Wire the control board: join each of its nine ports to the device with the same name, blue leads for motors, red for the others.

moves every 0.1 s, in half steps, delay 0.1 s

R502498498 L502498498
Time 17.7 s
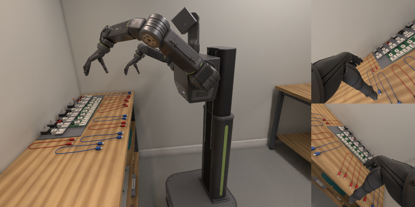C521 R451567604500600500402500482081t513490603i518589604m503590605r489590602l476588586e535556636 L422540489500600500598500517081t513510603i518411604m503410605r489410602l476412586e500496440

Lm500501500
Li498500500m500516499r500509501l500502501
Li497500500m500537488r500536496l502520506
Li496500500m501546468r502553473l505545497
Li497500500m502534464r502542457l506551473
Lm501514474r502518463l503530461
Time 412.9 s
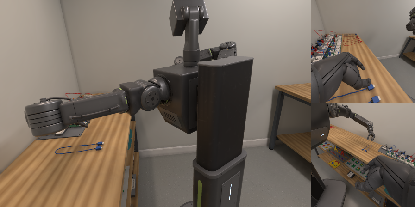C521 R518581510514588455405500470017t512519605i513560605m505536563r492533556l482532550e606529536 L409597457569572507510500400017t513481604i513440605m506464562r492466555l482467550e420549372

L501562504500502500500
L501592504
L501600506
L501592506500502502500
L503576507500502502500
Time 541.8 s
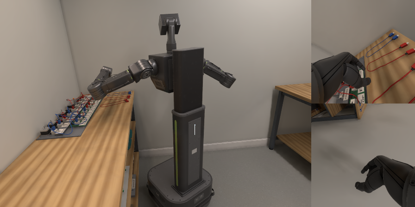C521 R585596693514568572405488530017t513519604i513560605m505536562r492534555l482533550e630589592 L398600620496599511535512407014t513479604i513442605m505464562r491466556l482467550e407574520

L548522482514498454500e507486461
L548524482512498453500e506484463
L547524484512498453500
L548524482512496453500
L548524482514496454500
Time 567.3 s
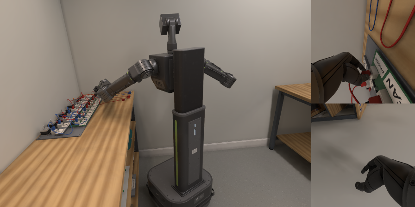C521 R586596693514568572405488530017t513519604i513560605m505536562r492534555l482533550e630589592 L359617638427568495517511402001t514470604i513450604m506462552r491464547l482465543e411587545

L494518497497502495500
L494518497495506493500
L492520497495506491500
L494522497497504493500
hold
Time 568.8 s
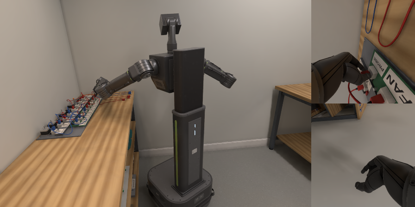C521 R586596693514568572405488530017t513519604i513560605m505536562r492534555l482533550e630589592 L359618638434575494509501400001t519471604i513451604m506462552r491464547l482465543e409583546

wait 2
L495522495t503476489i505523488
L495518495t501491497i502508497
L495516495t500501500i500499500
L494510497
L498486500499492508500t502503500i500500499
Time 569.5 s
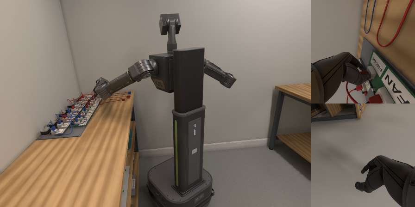C521 R586596693514568572405488530017t513519604i513560605m505536562r492534555l482533550e630589592 L359619638435575494509500400003t518471604i513449604m506462552r491464547l482465543e409583546

L502468500497486518500t502503500i500499500
L504458503499482518500t502504500i500498500
L506456501500484512500
L506466501501488506500i500501500
L504478501500492502500t499501500m500500501r500500501l500500501
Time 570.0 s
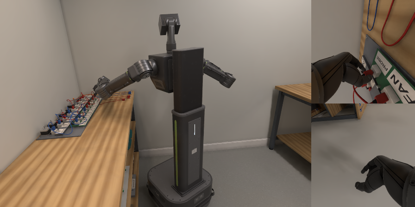C521 R585596693515568572405488530017t513519604i513560605m505536562r492534555l482533550e630589592 L359615638430570488517500402009t520475604i513446604m506462552r491464547l482465543e410583548

Lt497502500i500500501m500501504l500501502
Lt495502501i499498501m500502504r501503503
Lt495502501i499497501m500501506r501502504l501502504
Li500498500l500500503
Lt498500500r500500502l500500503
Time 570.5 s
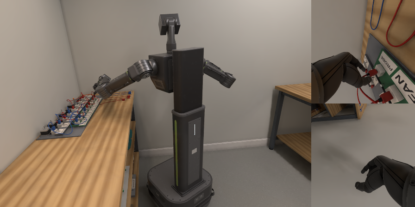C521 R585596693514568572405488530017t513519604i513560605m505536562r492534555l482533550e630589592 L359612638430570485521500402011t515478605i513445605m506464557r492466550l482466546e410583549

Li500499500m500500502r500500502
L498500498t499494500i500504500m500500503r500500503l501501502
L496502497l501501502
L494502497t499495500i500505500
L496502497t500495500i501505500
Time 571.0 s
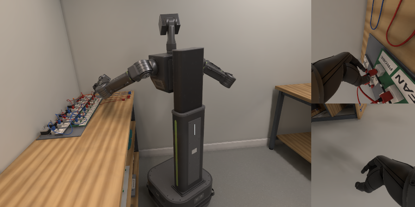C521 R585596693514568572405488530017t513519604i513560605m505536562r492534555l482533550e630589592 L359612638430570485521500402004t513473605i513448605m506464562r492466555l482467550e410583549

Lt500495500i501505500
Lt500495500i500505500
Lt500494500i500505500
Li501505500
Lt501494498i501506498
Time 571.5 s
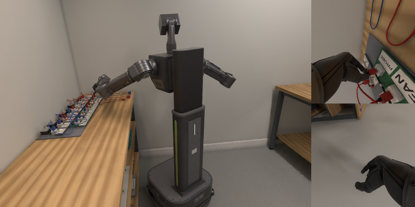C521 R585596693514568572405488530017t513519604i513560605m505536562r492534555l482533550e630589592 L358612638430570485521500402000t512468605i513453606m506464562r492466555l482467550e410583549

L500502498t501488496i502512496m500500498r500500499l500500498
L500504498500498500500t501485495i502515495m500500497r500500497
L502506498500494500500l501500498
L502506500500492500500m500500497r500500498l501500498
L500508500500490500500t502485495r500500498
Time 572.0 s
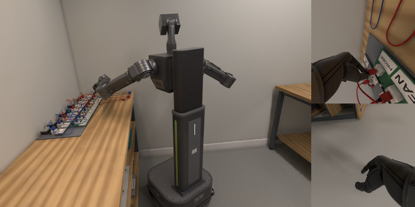C521 R586596693514568572405488530017t513519604i513560605m505536562r492534555l482533550e630589592 L359612638430569484523500403000t511467605i513454606m506464559r492466552l483467548e410583550

L500510500500492500500m500500497r500500498l500500498
hold
Lm500500497r500500498l500500498
hold
hold
L498510498m500499498r499499498l500499499
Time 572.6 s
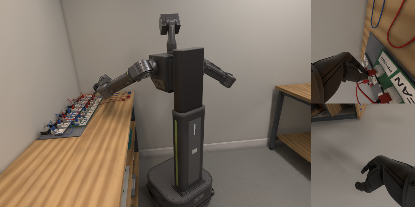C521 R586596693514568572405488530017t513519604i513560605m505536562r492534555l482533550e630589592 L359613638430569481526501403000t510467605i513454606m506464554r492467549l483467545e411583551

L499512496
L499516496
L499518496
L499518496r500499499l500499499
L497520495
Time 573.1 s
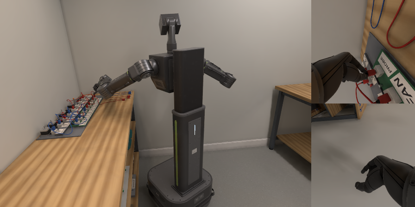C521 R586596693514568572405488530017t513519604i513560605m505536562r492534555l482533550e630589592 L359613639430569482526501403000t509466605i513454606m506463553r492466548l482466544e411584551

L495522493
L495524493
L495524493
L497522493
hold
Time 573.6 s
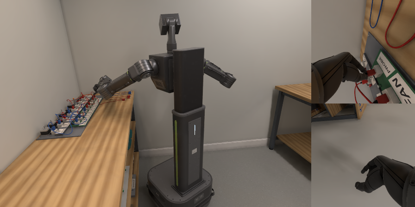C521 R586596693514568572405488530017t513519604i513560605m505536562r492534555l482533550e630589592 L359614638430569482526501403000t508466605i513454606m506463553r492465547l482465543e411584551

L497522495
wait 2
L497516495
L499512496
L498508498
L498502498
L500498498e496490501
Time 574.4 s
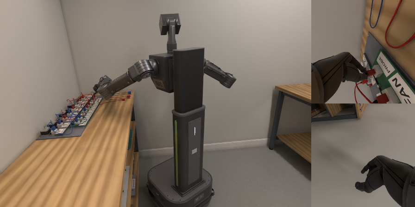C521 R586596693514568572405488530017t513519604i513560605m505536562r492534555l482533550e630589592 L359614638430569482526501403000t508466605i513454606m506463553r492465547l482465543e411584551

L500494498
hold
hold
hold
hold
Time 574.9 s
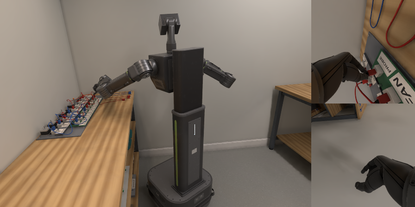C521 R585596693515568572405488530017t513519604i513560605m505536562r492534555l482533550e630589592 L359614638431570481526500404000t510467605i514454606m506463553r492465547l482465543e410583551

Lt503487496i502512496m500500501r500499500
Lt503497498i501503498m500501504r500500501l500500502
Lt503508499i500492499m500499506r500501505l501502504
Lt502511499i499488499m499499506r500501508l500501504
Lt502512499i499488498m499500505r500501506
L500498498t500507500i499492499m500501503r500500504l500500501
Lt500502500i500498500m500501502l500500501
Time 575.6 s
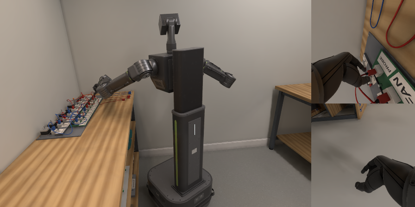C521 R585596693514568572405488530017t513519604i513560605m505536562r492534555l482533550e630589592 L359613638431569481526500403013t513478604i513443605m505463561r492466555l482466547e410583551

Ll500500501
Ll500500501
L502498498l501501502
L512488500
L532468505
L550450506500506500500
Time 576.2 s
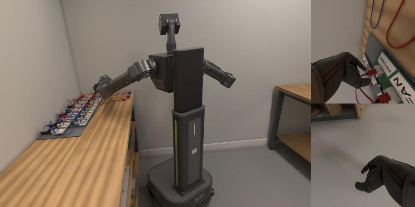C521 R585596693514568572405488530017t513519604i513560605m505536562r492534555l482533550e630589592 L360613639431570481526500403014t513479604i513442605m505463562r492466556l482467550e410583551

L561438500500518500500
L563438488500530500500
L559442477500540500500
L556448469501544494500
L555450461504544488500
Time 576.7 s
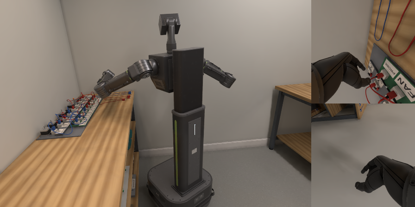C521 R585596693514568572405488530017t513519604i513560605m505536562r492534555l482533550e630589592 L372601637428569495507500400014t513479604i513442605m505463562r492466556l482467550e407579543

L552458456506536477500
L546468453508520465500
L538480452507506457500
L530490452508496453500
L526494454506490450500
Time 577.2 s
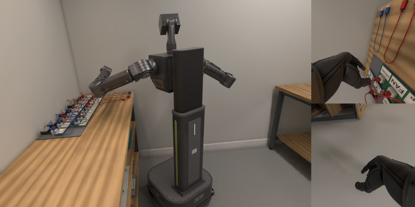C521 R585596693514568572405488530017t513519604i513560605m505536562r492534555l482533550e630589592 L381595630442581507493504400014t513479604i513442605m505463562r492466556l482467550e405574532

L524496455506488450500
L522498455506488450500
L521500457508488451500
L522500455508486451500
L522500455506486452500
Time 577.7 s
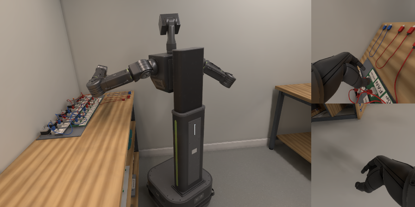C521 R585596693514568572405488530017t513519604i513560605m505536562r492534555l482533550e630589592 L386596622472595509504510401014t513479604i513442605m505463562r492466556l482467550e405570523

L522500455506486452500
L522500455506488452500
L521500457506488450500
L522500455506488450500
L524502455506486452500
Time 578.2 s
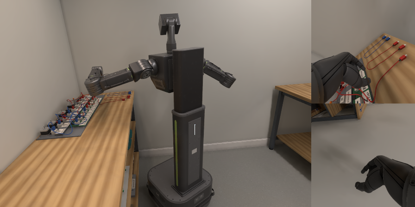C521 R585596693514568572405488530017t513519604i513560605m505536562r492534555l482533550e630589592 L391596613503599512516511402014t513479604i513442605m505463562r492466556l482467550e407565513

L524502455506486452500
L524502455506486452500
L522502455506488452500
L522504455508488453500
L524504455508488451500
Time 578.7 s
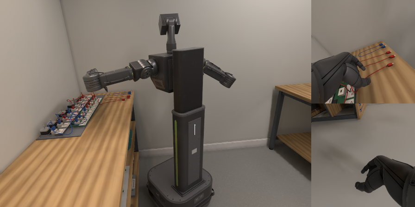C521 R585596693514568572405488530017t513519604i513560605m505536562r492534555l482533550e630589592 L397597605534592517528508404014t513479604i513442605m505463562r492466556l482467550e409557504

L523504457508486453500
L521504461506488454500
L518502464505488460500
L515502470503492468500
L512500478504494476500
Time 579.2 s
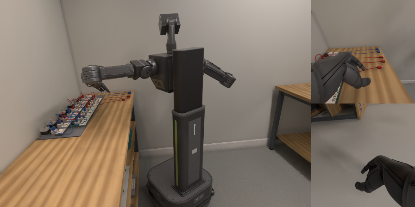C521 R585596693514568572405488530017t513519604i513560605m505536562r492534555l482533550e630589592 L402597596560576526538501408014t513479604i513442605m505463562r492466556l482467550e412544498

L506500487502496486500
hold
hold
hold
hold
B500501495
